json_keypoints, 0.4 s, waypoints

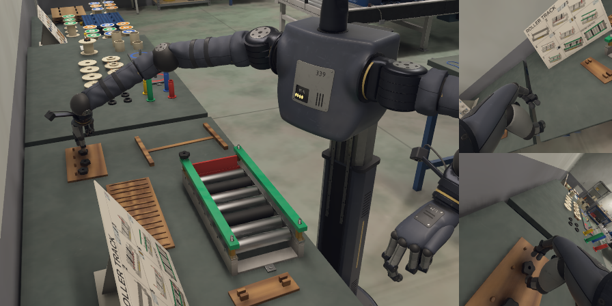R 468 -733 46, 0 0 -100, -31 -95 0, 41, tips 14 19 124, 24 75 126, 7 75 125, -10 40 66, -21 39 59. L 416 460 232, 0 0 -100, -97 25 0, 33, tips 15 -23 124, 23 -70 125, 6 -71 125, -10 -41 66, -21 -40 60. Base. Camera 1078 721 830, -59 -65 -49, -73 68 -2
{"right": {"points": [467.9, -732.5, 166.2, 477.1, -704.0, 46.1, 458.2, -761.6, 46.3], "thumb": [14.4, 19.0, 124.5], "index": [23.9, 74.6, 125.6], "middle": [6.6, 74.7, 125.3], "ring": [-9.7, 40.1, 65.6], "little": [-21.2, 38.7, 59.5]}, "left": {"points": [415.3, 459.6, 352.1, 390.3, 466.3, 232.0, 441.2, 453.1, 232.1], "thumb": [14.9, -23.0, 124.3], "index": [23.4, -70.3, 125.2], "middle": [6.3, -70.9, 125.4], "ring": [-9.6, -40.7, 65.6], "little": [-20.9, -39.5, 59.5]}, "base": [0.0, 0.0, 0.000]}

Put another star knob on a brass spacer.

{"right": {"points": [467.5, -733.2, 143.8, 476.8, -704.6, 23.7, 457.6, -762.7, 23.9], "thumb": [14.5, 18.8, 124.5], "index": [23.9, 74.1, 125.6], "ring": [-9.8, 40.2, 65.3], "little": [-21.0, 38.8, 59.5]}, "left": {"points": [415.6, 459.7, 351.9, 390.5, 466.4, 231.9, 441.5, 453.2, 232.0], "thumb": [15.1, -23.6, 124.4], "middle": [6.2, -71.0, 125.3], "ring": [-9.7, -40.6, 65.4], "little": [-21.2, -39.6, 59.3]}}
